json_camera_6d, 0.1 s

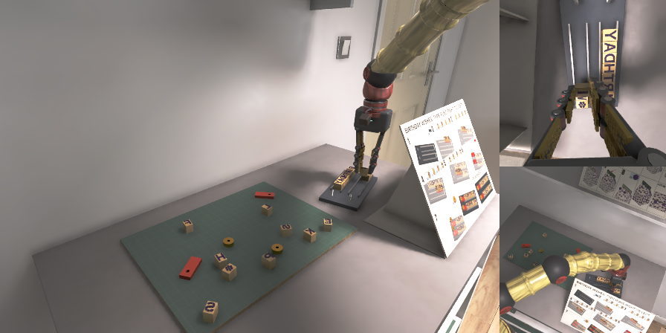R 358 -1 927, 1 91 41, -82 -22 52, 23. Base. Camera 445, -1 -91 -40
{"arm": {"position": [0.358, -0.001, 0.927], "rotation": [-0.567, 0.341, -0.750, -0.823, -0.223, 0.522], "gripper": 0.023}, "base": [0.000, 0.000, 0.000]}

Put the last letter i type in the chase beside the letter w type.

{"arm": {"position": [0.358, 0.008, 0.931], "rotation": [-0.568, 0.341, -0.749, -0.823, -0.225, 0.522], "gripper": 0.020}, "base": [0.000, 0.000, 0.000]}
